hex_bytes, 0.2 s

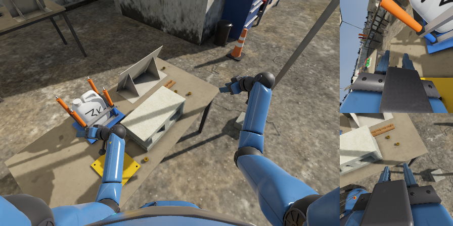R 295 591 592, -37 73 57, 79 -7 61, 38. L -447 707 368, -92 36 13, 38 88 29, 38. Base. Head 0 54. Camera 910, 0 81 58, 100 0 0

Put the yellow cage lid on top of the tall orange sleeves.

8008008008008008009816A98477EC6F16BF73898B800800800800800
